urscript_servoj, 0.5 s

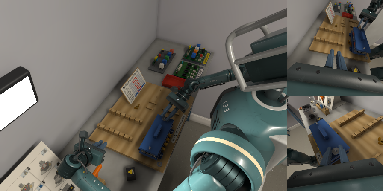R joints 30 53 -58 118 -100 39 -37, 379 -64 104, 18 79 -59, 98 -21 1, 23. L joints 22 36 1 87 -90 93 -69, 485 267 164, 18 -81 -56, -98 -21 0, 10. Torso joints 505. Base. Camera 69 565 946, 41 -57 -71, -80 -60 2
servoj([0.5154, 0.9204, -1.0063, 2.0537, -1.7392, 0.6832, -0.6410]) # right
rq_move(201) # right
servoj([0.3787, 0.6296, 0.0113, 1.5184, -1.5688, 1.6249, -1.1984]) # left
rq_move(232) # left
set_torso([0.505])
set_base([0.000, 0.000, 0.0000])

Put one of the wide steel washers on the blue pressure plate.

servoj([0.5103, 0.9179, -1.0075, 2.0466, -1.7355, 0.6762, -0.6522]) # right
rq_move(166) # right
